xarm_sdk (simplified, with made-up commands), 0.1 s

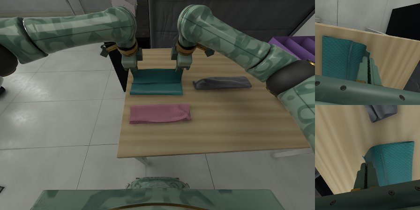R 629 -96 75, 30 2 -95, -95 1 -30, 3. L 630 102 72, 31 0 -95, 95 1 31, 3. Base. Head 0 57. Camera 220 0 400, 54 0 -84, 0 -100 0
right.set_servo_cartesian([629.0, -96.4, 74.6, -162.5, 1.3, -90.2])
right.set_gripper_position(22)
left.set_servo_cartesian([629.6, 101.9, 72.5, 162.0, 0.0, 90.6])
left.set_gripper_position(22)
base.move(0.0, 0.0, 0.0)
head.move(-0.1, 57.2)

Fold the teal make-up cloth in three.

right.set_servo_cartesian([613.8, -97.4, 76.5, -158.0, 1.3, -90.1])
right.set_gripper_position(44)
left.set_servo_cartesian([615.4, 101.9, 74.4, 157.5, 0.1, 90.6])
left.set_gripper_position(45)
head.move(-0.3, 57.2)
